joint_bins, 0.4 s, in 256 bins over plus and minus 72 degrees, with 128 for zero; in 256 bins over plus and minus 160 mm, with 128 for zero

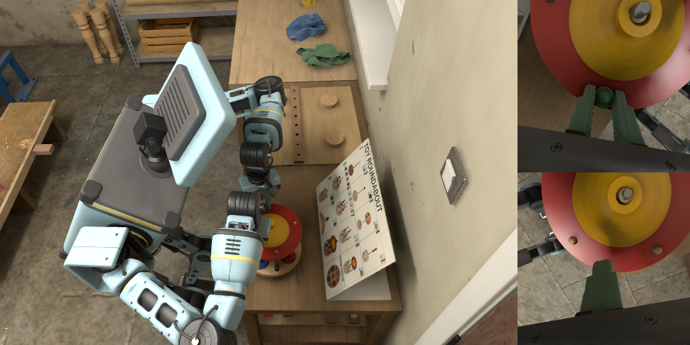R joints 132 36 -76 123 107 -96 5, 391 -103 204, 0 10 -99, 100 -9 -1, 0. L joints 129 26 -80 121 96 -90 31, 403 36 171, 8 -15 -99, -90 -43 0, 21. Torso joints 316. Base. Camera 550 -625 1190, -14 61 -78, 99 14 -6

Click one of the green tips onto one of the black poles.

128 128 128 128 128 128 128 0 133 117 125 134 125 126 193 0 128 128 128 128
